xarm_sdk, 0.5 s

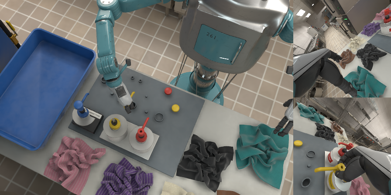R 532 -256 1101, 0 0 -100, 62 79 0, 20, tips 15 29 124, 24 64 125, 6 64 125. L 381 318 1243, 0 0 -100, -100 0 0, 96, tips 15 12 123, 21 -106 124, 4 -106 125. Base. Camera 868 -6 2198, -34 -16 -93, -43 90 0
right.set_servo_cartesian([532.1, -256.4, 1100.9, 179.9, -0.3, 141.8])
right.set_gripper_position(174)
right.move_thumb(15.2, 29.4, 123.7)
right.move_index(23.9, 63.7, 125.0)
right.move_middle(6.5, 64.4, 125.1)
left.set_servo_cartesian([380.7, 317.7, 1243.1, 180.0, 0.0, -90.0])
left.set_gripper_position(850)
left.move_thumb(15.2, 12.0, 123.1)
left.move_index(21.2, -105.7, 124.2)
left.move_middle(4.1, -106.2, 125.3)
base.move(0.0, 0.0, 0.0)

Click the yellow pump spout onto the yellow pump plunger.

right.set_servo_cartesian([612.4, -273.6, 1151.1, 180.2, 0.2, 141.3])
right.set_gripper_position(42)
right.move_thumb(17.2, 52.5, 115.4)
right.move_index(21.8, 51.6, 121.0)
right.move_middle(5.8, 51.8, 119.9)
left.set_servo_cartesian([380.7, 317.9, 1243.4, 180.0, 0.0, -90.0])
base.move(0.0, 0.1, 0.0)
